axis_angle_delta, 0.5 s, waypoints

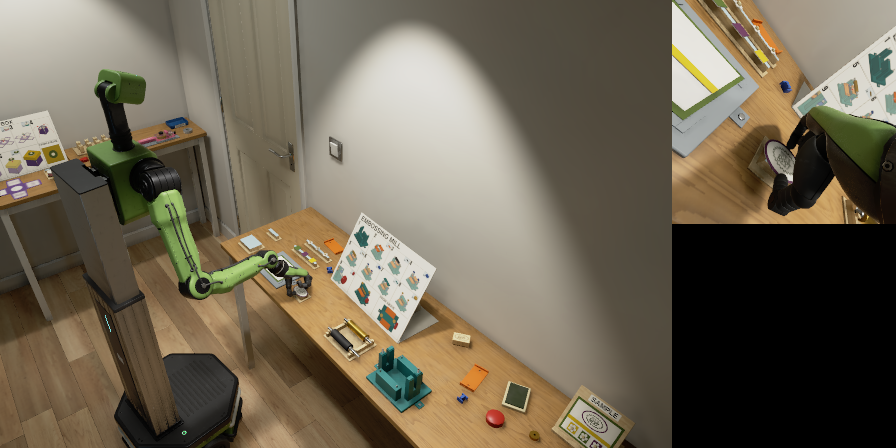R 432 -378 19, -1 -30 -95, 99 -12 3, 24, tips 16 19 107, 16 73 108, 6 43 69, -10 41 61. Base. Camera -531 -1608 1390, 57 60 -56, 72 -69 -2

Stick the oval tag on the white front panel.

position: 0.9 2.5 2.1; rotation: 0.94 -0.30 -0.17 1.9; gripper: 2.0; thumb: 0.0 0.3 -0.1; index: 0.0 -0.3 -0.1; middle: 0.0 0.0 0.0; ring: 0.0 0.0 0.0
base: 0.0 0.0 0.0
